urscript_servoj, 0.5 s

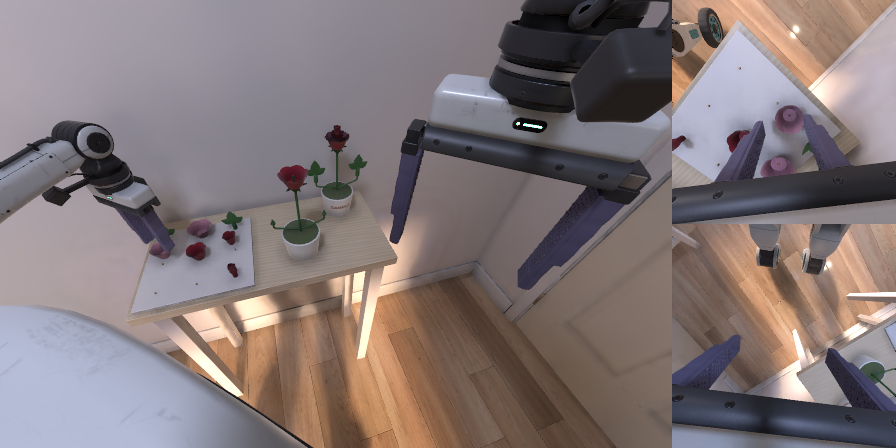R joints 113 13 -82 94 -66 100 -95, 372 0 300, 0 0 -100, 0 100 0, 128. L joints -25 73 33 88 75 -96 -6, 321 616 59, 0 -1 -100, -8 100 -1, 58. Torso joints 356. Base. Camera 143 38 521, 64 33 -69, 45 -89 0
servoj([1.9801, 0.2267, -1.4354, 1.6493, -1.1485, 1.7515, -1.6520]) # right
rq_move(0) # right
servoj([-0.4431, 1.2762, 0.5766, 1.5325, 1.3103, -1.6712, -0.1122]) # left
rq_move(139) # left
set_torso([0.356])
set_base([0.000, 0.000, 0.0000])

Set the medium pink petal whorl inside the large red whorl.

servoj([1.9803, 0.2258, -1.4356, 1.6483, -1.1485, 1.7522, -1.6520]) # right
servoj([-0.4541, 1.2624, 0.5834, 1.5192, 1.2900, -1.6599, -0.1339]) # left
